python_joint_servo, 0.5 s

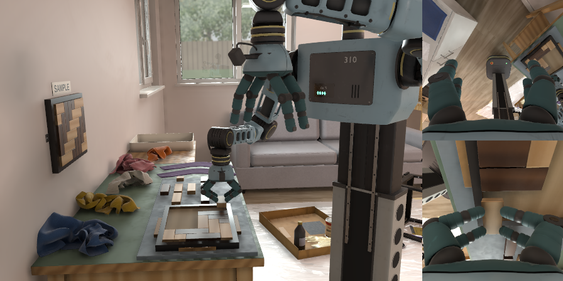R joints -25 32 1 126 29 -96 57, 296 -305 51, 1 -1 -100, 77 -64 1, 20, tips 19 -18 108, 19 18 108, -19 18 108, -19 -18 108. L joints 104 19 -87 64 -82 102 -45, 560 109 396, 0 0 -100, 0 -100 0, 112, tips 19 66 131, 19 -66 131, -19 -66 131, -19 66 131. Torso joints 818. Camera 1074 537 491, -65 -74 -20, -75 66 -2
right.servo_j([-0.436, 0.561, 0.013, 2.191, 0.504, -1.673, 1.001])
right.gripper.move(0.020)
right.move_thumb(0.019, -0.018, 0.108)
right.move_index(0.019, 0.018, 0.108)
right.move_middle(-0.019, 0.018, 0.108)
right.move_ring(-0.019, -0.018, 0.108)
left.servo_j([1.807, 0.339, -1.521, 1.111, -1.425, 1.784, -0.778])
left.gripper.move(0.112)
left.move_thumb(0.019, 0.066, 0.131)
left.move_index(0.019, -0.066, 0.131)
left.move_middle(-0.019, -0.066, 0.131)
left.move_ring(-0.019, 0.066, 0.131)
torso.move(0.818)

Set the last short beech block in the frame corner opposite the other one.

right.servo_j([-0.407, 0.552, -0.018, 2.146, 0.497, -1.654, 0.990])
right.gripper.move(0.005)
right.move_thumb(0.019, -0.012, 0.105)
right.move_index(0.019, 0.007, 0.100)
right.move_middle(-0.019, 0.010, 0.103)
right.move_ring(-0.019, -0.010, 0.102)
left.servo_j([1.807, 0.340, -1.521, 1.112, -1.425, 1.784, -0.777])
